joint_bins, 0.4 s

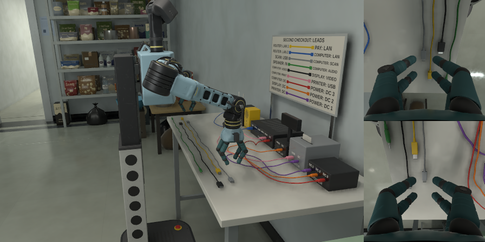R joints 72 110 -97 130 81 -67 21, 275 -414 96, 0 4 -100, 100 1 0, 30, tips 19 -23 131, 19 23 131, -19 23 131, -19 -23 131. L joints 41 111 -72 131 86 -57 23, 274 412 95, 0 -5 -100, -100 0 0, 30, tips 18 23 131, 19 -23 131, -19 -23 131, -19 23 131. Torso joints 770. Base. Camera -91 -1378 560, 17 94 -29, 98 -19 -3

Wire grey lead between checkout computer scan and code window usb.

112 101 107 120 99 157 158 69 128 128 128 128 128 128 128 127 128 128 128 128 119 113 121 126 106 137 146 101 128 133 128 128 123 128 128 123 128 128 133 128 128 128 128 128
